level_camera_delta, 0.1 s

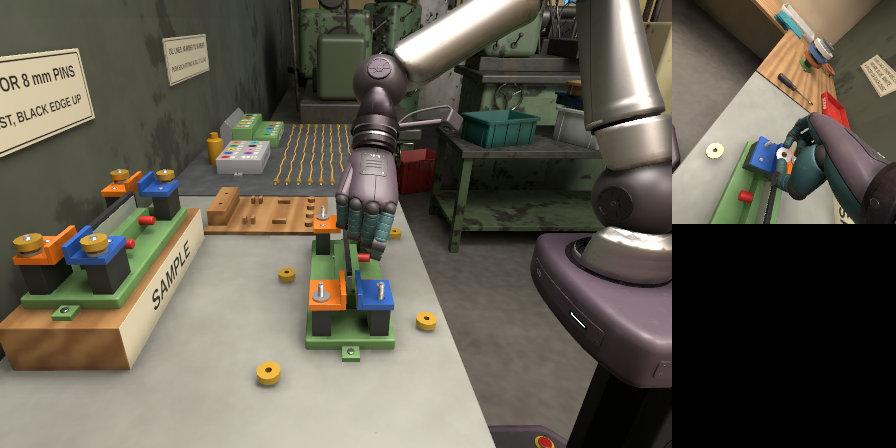R 54 281 486, -6 100 -3, -9 -4 -100, 9, tips 18 30 107, 18 62 108, 7 44 65, -10 43 58, -22 41 52. Base. Camera 408, 0 44 90, 100 -1 0

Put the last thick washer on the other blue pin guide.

R511519471504477494496t499501498i501496498m500500500r500499500l500499501 B500500500
